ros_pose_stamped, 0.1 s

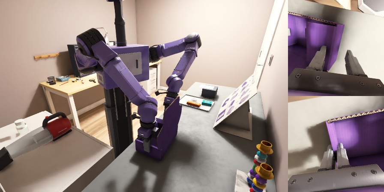R 530 -145 49, 0 0 -100, -41 91 0, 13. L 434 63 75, 16 -36 -92, -38 84 -39, 50. Base. Camera 945 -443 535, -76 51 -41, 57 82 -2
right_pose: {position: {x: 0.5304, y: -0.1453, z: 0.0488}, orientation: {x: -0.208, y: 0.978, z: -0.001, w: 0.001}}
right_gripper: {position: 0.0126}
left_pose: {position: {x: 0.4339, y: 0.0634, z: 0.0753}, orientation: {x: -0.206, y: 0.958, z: -0.194, w: 0.041}}
left_gripper: {position: 0.0503}
base: {forward: 0.0000, left: 0.0000, turn_left: 0.000}

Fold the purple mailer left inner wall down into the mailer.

right_pose: {position: {x: 0.5304, y: -0.1441, z: 0.0484}, orientation: {x: -0.209, y: 0.978, z: -0.002, w: 0.000}}
right_gripper: {position: 0.0070}
left_pose: {position: {x: 0.4456, y: 0.0395, z: 0.0728}, orientation: {x: -0.209, y: 0.971, z: -0.116, w: 0.024}}
left_gripper: {position: 0.0500}
